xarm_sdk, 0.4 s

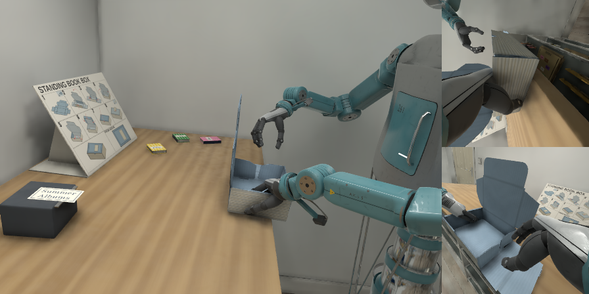R 462 -173 115, -3 51 -86, 95 28 13, 48, tips 15 16 124, 22 78 125, 4 78 125. L 530 115 22, 69 -3 -72, -1 100 -6, 3, tips 14 -43 123, 20 -60 123, 5 -62 125. Base. Camera 601 870 439, 2 -95 -32, -100 -5 8
right.set_servo_cartesian([461.7, -173.4, 115.3, 171.2, -29.6, 110.8])
right.set_gripper_position(421)
right.move_thumb(15.5, 15.6, 124.2)
right.move_index(21.6, 78.5, 125.4)
right.move_middle(4.2, 77.9, 125.2)
left.set_servo_cartesian([529.8, 115.1, 21.6, -175.3, 43.8, -176.0])
left.set_gripper_position(30)
left.move_thumb(14.4, -42.8, 122.6)
left.move_index(20.5, -60.3, 123.2)
left.move_middle(4.9, -62.0, 124.5)
base.move(0.0, 0.0, 0.0)

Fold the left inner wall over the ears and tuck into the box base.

right.set_servo_cartesian([457.5, -182.4, 112.1, 169.9, -39.7, 97.8])
right.set_gripper_position(423)
right.move_thumb(15.3, 15.6, 124.1)
right.move_index(21.6, 78.3, 125.4)
right.move_middle(4.2, 77.7, 125.1)
left.set_servo_cartesian([527.8, 116.0, 16.7, -175.7, 44.2, -176.5])
left.set_gripper_position(0)
left.move_thumb(19.8, -75.6, 103.6)
left.move_index(19.8, -43.6, 115.8)
left.move_middle(5.0, -49.7, 119.3)
